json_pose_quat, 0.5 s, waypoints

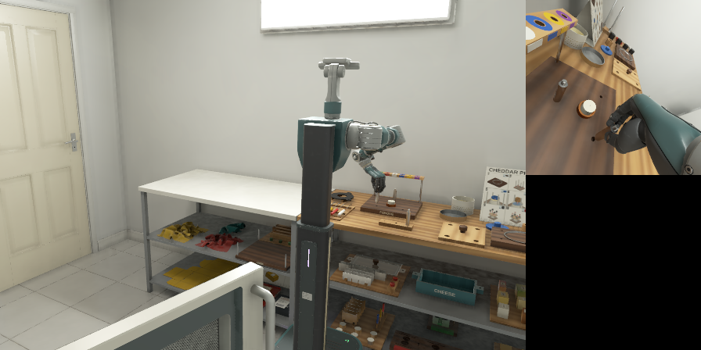R 580 -101 919, -2 -7 -100, -25 -97 8, 10, tips 14 33 124, 21 57 126, 4 59 125, -12 51 122, -27 53 109. Base. Camera -1619 -612 1523, 84 48 -23, 50 -87 1
{"arm": {"position": [0.580, -0.101, 0.919], "rotation": [0.038, 0.992, -0.124, -0.005], "gripper": 0.010, "thumb": [0.014, 0.033, 0.124], "index": [0.021, 0.057, 0.126], "middle": [0.004, 0.059, 0.125], "ring": [-0.012, 0.051, 0.122], "little": [-0.027, 0.053, 0.109]}, "base": [0.000, 0.000, 0.000]}

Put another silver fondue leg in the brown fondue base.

{"arm": {"position": [0.580, -0.101, 0.900], "rotation": [0.037, 0.992, -0.124, -0.005], "gripper": 0.000, "thumb": [0.016, 0.046, 0.121], "index": [0.020, 0.048, 0.123], "middle": [0.004, 0.055, 0.124]}}
